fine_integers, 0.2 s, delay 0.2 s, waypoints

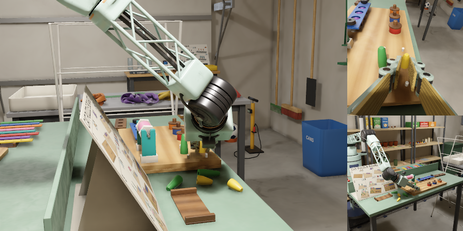R 1091 261 56, 14 83 -54, 99 -16 1, 18. Base. Camera 793 -897 396, 18 96 -20, 98 -18 -2
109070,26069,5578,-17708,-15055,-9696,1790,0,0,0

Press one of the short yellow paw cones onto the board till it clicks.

109070,26069,5978,-17832,-15239,-9501,0,2,-15,1
